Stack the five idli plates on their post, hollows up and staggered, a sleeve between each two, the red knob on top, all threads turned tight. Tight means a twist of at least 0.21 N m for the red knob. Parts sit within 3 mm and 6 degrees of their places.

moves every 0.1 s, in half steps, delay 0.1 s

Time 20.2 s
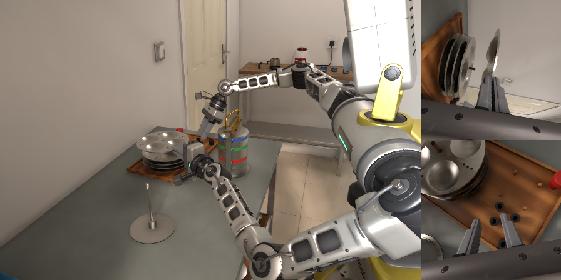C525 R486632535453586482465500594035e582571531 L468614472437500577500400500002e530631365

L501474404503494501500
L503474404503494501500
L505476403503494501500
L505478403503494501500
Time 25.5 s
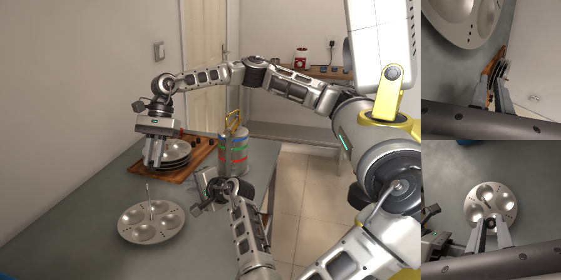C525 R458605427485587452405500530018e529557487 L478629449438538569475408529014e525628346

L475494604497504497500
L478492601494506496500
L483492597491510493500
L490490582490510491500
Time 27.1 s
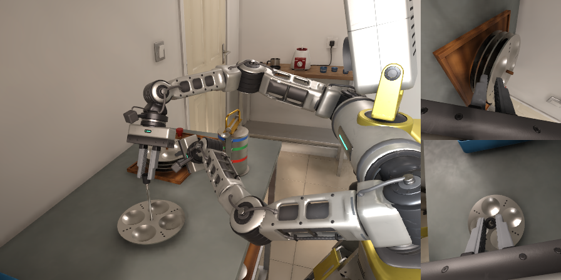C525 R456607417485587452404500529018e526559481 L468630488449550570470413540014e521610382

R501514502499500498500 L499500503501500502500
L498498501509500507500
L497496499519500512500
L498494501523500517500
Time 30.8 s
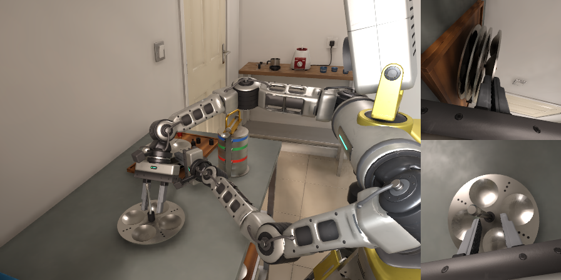C525 R458632422486586452404500529034e526570486 L467628489441507580496400506003e535627382

R494466555500508500500
R481464572498518501500
R481460587498522501500
R491460596500522500500
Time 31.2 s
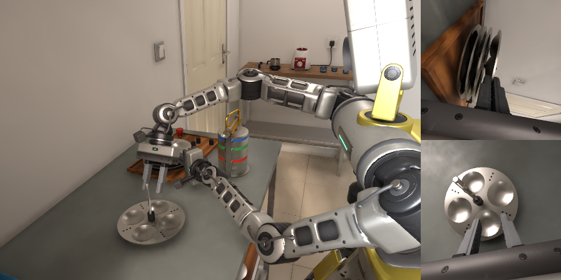C525 R455624437480586453408500539034e530566494 L467628489441507580496400506003e535627382

R499464602500522500500
R506468604500520500500
R512470602500518500500
R516474602500518500500
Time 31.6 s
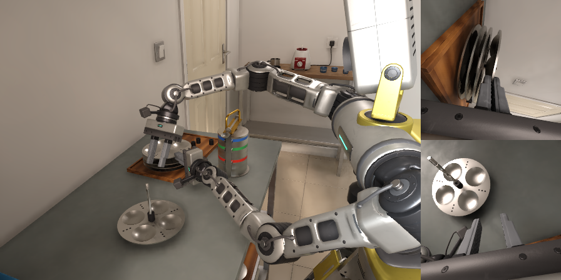C525 R456616460473586457415500553034e539563506 L467628489441507580496400506003e535627382

R519478604500518500500e547486543
R523482602502518499500
R525484603502516499500
R527490603499516498500
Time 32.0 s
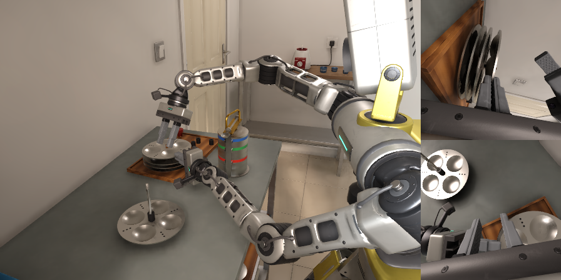C525 R461612483467586461423500564034e550561516 L467628489441507580496400506003e535627382

R528496605499518498500
R530500604502518499500
R531506602502516499500
R531516602502516499500
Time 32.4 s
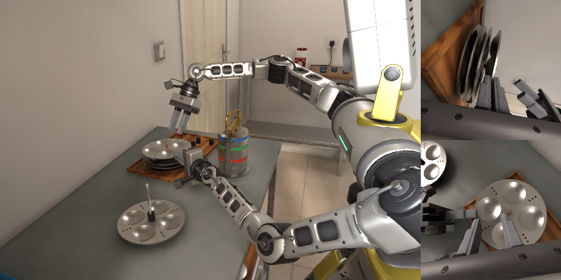C525 R467612506463586466432500574034e560564523 L467628489441507580496400506003e535627382

R532528599502518499500e534512520
R531538595500518500500e531512517 L500496500
R528548588500518500500 L499478498506500504500
R527562578500518500500 L499458496511500509500
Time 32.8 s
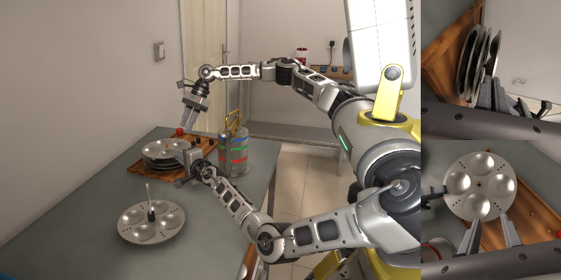C525 R474620528459586471443500582034e567567527 L467626489441505580497400504003e535627382

R521564561500516500500 L498452488509500507500
R513556544502512499500 L499456473
R506532523502506499500 L499468443500494500500
R502510506 L498478416500488500500
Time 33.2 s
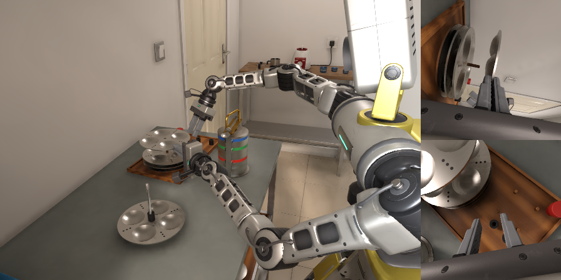C525 R477632538457587475451500587034e568572528 L467617482439501579500400501003e532629375

L499480405503488501500
L498476403503490501500
L500474403501490502500
L503474404501492502500
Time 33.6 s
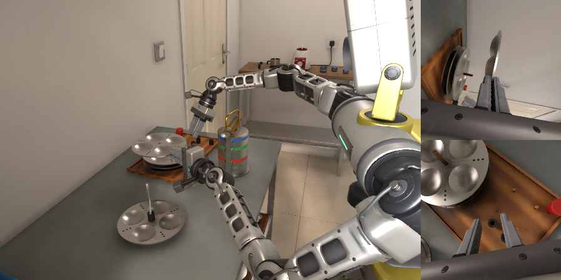C525 R477632538457587475451500587034e569572528 L467612461432500574500400501003e532634358

L505472405503494501500
L505472405503494501500
L507474403
L507476403501496502500
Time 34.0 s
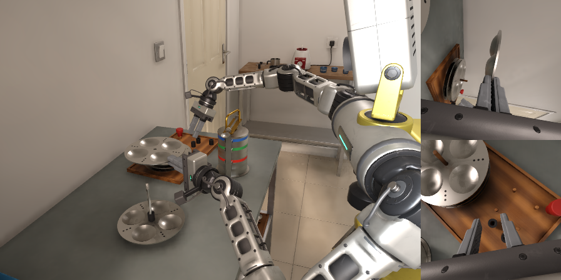C525 R477632538457587475451500587034e568572528 L469606440430500571500400500003e532635339

L507480403501494502500
L507486403501494502500
L507492403500494500500
L505498405502494499500
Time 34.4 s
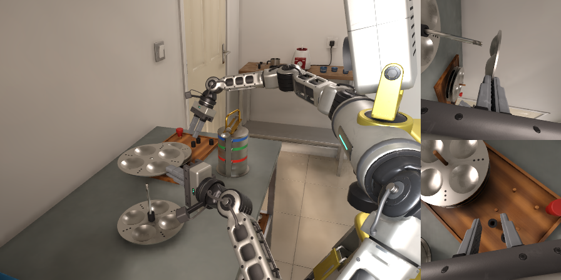C525 R477631538457587475451500587034e568572528 L471603418427500568501400500003e537632319

L502504419500494500500
L500506439500494500500
L499504466
hold
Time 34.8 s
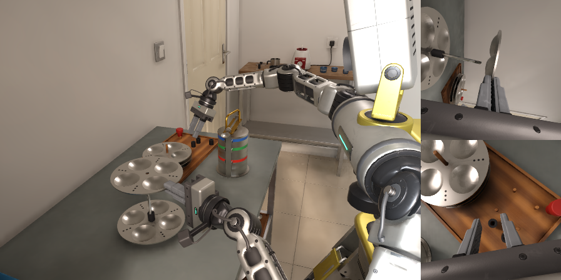C525 R477631538457587475451500587034e568572528 L472604405425500566500400500003e543629308

hold
hold
R500518500 L497508499
R500538500 L497518497
R500544500 L497522497
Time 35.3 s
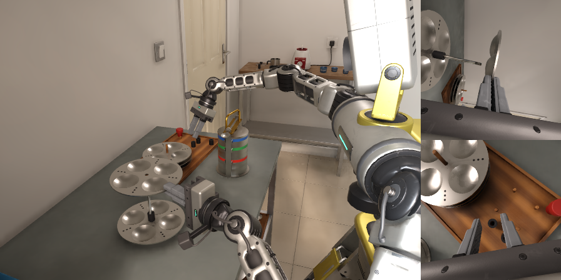C525 R477634538457587476451500587034e568574528 L471605404424500565500400500003e544630308

R501538502 L497520499
R503524501 L497518499
R500508500500500500466 L500514500
L498510501500498500500
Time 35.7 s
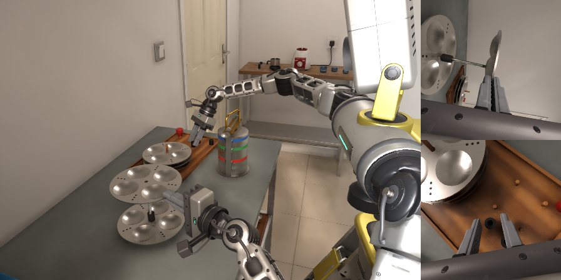C525 R477641538457587475451500587034e567576527 L471610404424500565500400500003e547631308

L497508503
L498510501
L500512500
L500508500
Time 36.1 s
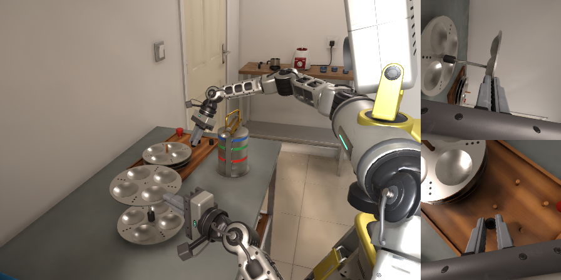C525 R477641538457587475450500587017e567576527 L471612404424500565500400500003e548633309

L500502500
hold
hold
R500480500 L500524500499500498500
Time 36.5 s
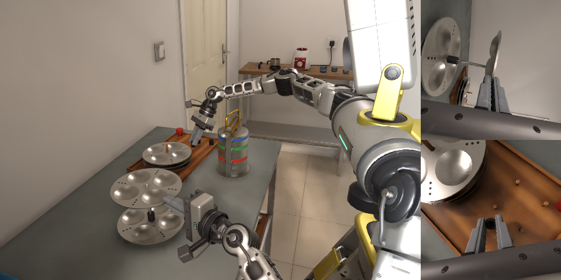C525 R477641538457587475450500587017e567576527 L470613404424500565500400500003e548633309

R499458498 L500550500497500497500
R497440484 L499568498494500496500
R493432467500498500500 L500572500494500494500
R485440439500494500500 L500558500496500495500
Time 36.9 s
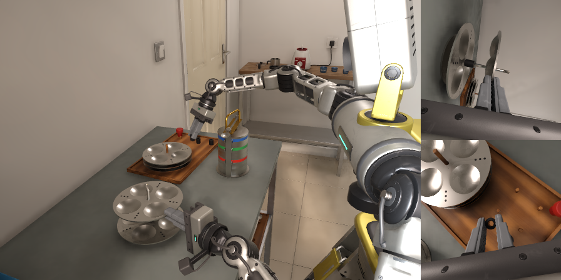C525 R476629534457587475450500587017e569571528 L470626404424505565496400504003e553635310

R480454416499490498500e489474493 L500538500
R475464403499488498500e483472489 L500518500499500498500
R476468400500486500500e475476488 L500504500499500498521
R478470400500484500500 L500498500500500500500
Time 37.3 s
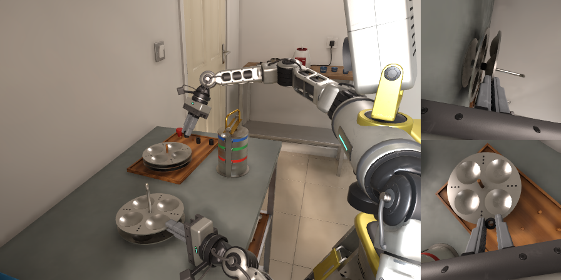C525 R472620514460587472443500582017e566566526 L470632404424507565494400505003e554637311

R478472400500484500500 L501500497
R478476400500482500500 L511500490
R478476400500480500500 L522500484500500500490
R479476397499478498500 L537502498497504497500
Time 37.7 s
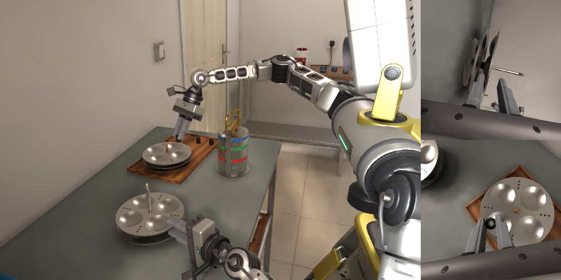C525 R467614491464587467432500573017e558562521 L473631402424507565495400505020e557636309

R481480396499476498500e452482464 L546500518494510494500
R482482398500474500500e452478459 L543500544490514491500
R482482398501474502500e451486457 L532500569490514489500
R481484396498476501500e453492455 L522500588487514487500
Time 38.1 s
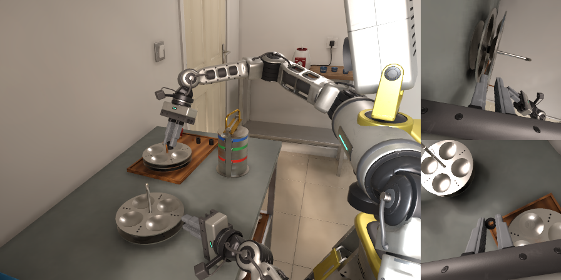C525 R463610468472588461419500558017e547558512 L482631412431516571489401512014e551634309

R484488398498476501500 L512502597487514487500
R488488396500474500500 L502500599487512487500
R488488396500476500500 L496500599487510487500e438498589
R487488395498478501500 L490500599488508489500e446494595
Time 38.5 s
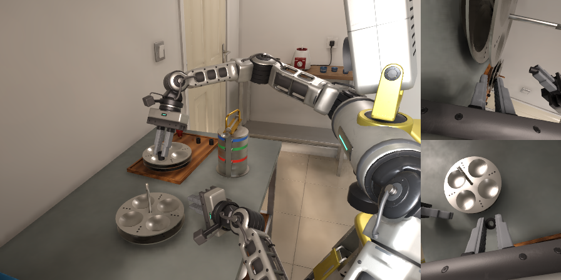C525 R460607445480587456409500542017e536557500 L483632433440529574481404523014e536634326

R491490400498478501500 L485500598489506491500
R492492414499482503500 L480498596489504493500
R494494432498488501500 L478498594489504493500
R497496461498492501500 L473498594491502493500
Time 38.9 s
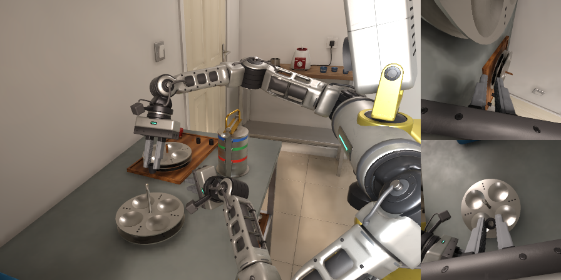C525 R458605424486587452404500528017e529558487 L478631458445540573476409533014e525629347

L473496594491500493500
L474494591491500493500
L477494586491502493500
L484494571494502494500
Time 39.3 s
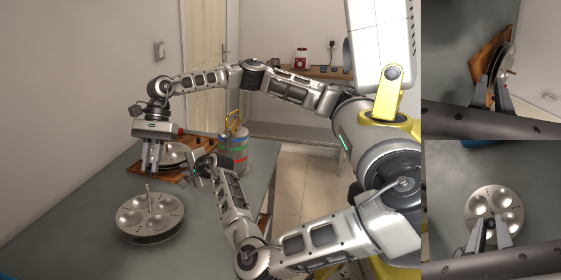C525 R458605424486587452404500528017e528558486 L473631476448548571472412539014e521619369

L493494553497500497500
L496496527
L498498507
hold
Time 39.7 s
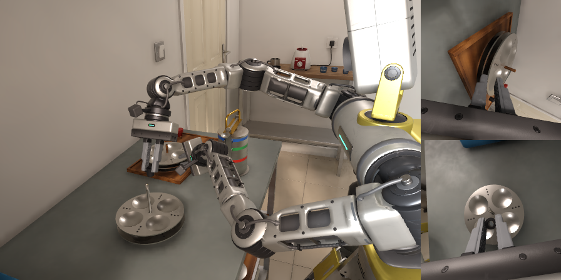C525 R458605424486587452404500528017e528558486 L472630483448550570471413540014e521615377

L500500500499500498500
R500500500
hold
R499500498 L498502501
R497502486 L494508508
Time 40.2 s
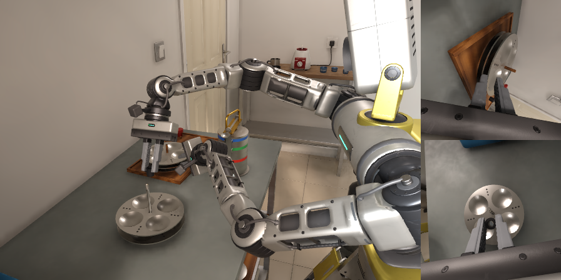C525 R458605424486587452404500528017e528558486 L472630483449550570470414540014e521615377

R495504474 L491512516
R493504468 L489514518
R492504471 L489514517
R496508482 L490510514
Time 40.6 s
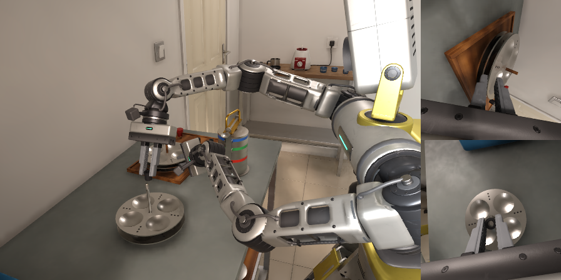C525 R457606418486587452404500528017e526559481 L470632486449550570470414540014e522613381

R498512494 L491508511
R501514502 L493504511
R501514502 L494502508
R500510500 L498500505
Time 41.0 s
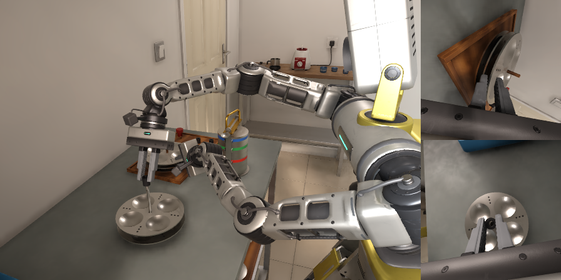C525 R456608417486587452404500528017e526560481 L468634489449550570470414540014e523611384

L499500503503500501500
L497494503511500509500
L497488503521500518500
L499484503528500520500
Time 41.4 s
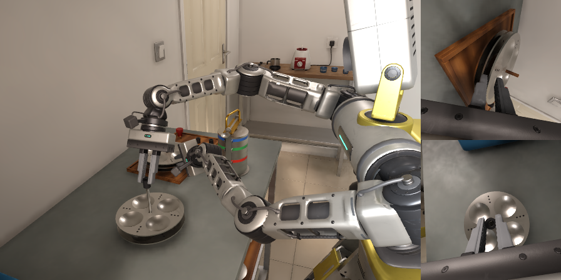C525 R456609417486587452404500528017e526560481 L467633489447544572474410535014e524615382

L498484501531500521500
L497488503529500522500
L498492505525500519500
L499496503514500510500
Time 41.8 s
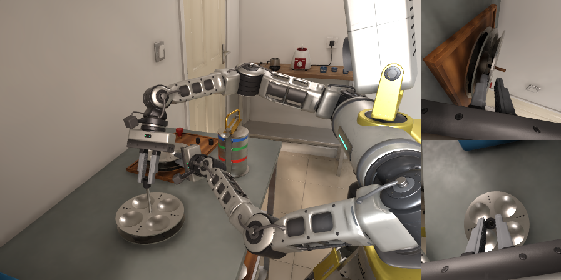C525 R456609417486587452404500528017e526560481 L467630490442518579490402515014e531623382

hold
hold
L500500500500500500486
hold
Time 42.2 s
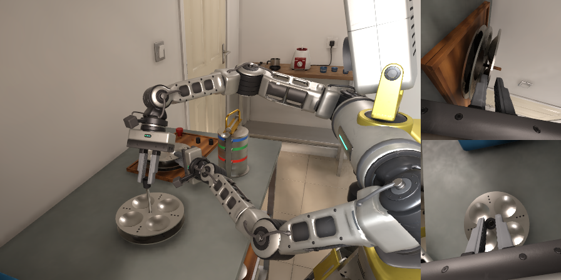C525 R456609417486587452404500528017e526560481 L467630490442513580492401511010e532624382

hold
hold
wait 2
R500516500
R500536500
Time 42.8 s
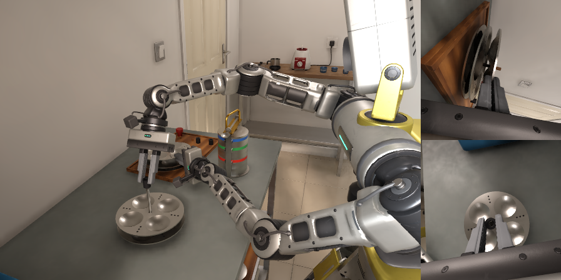C525 R456609417486587452404500528017e525561481 L467630490442513580492401511002e532624382

R500554500
R500562500
R500560500
R501554502e496522499
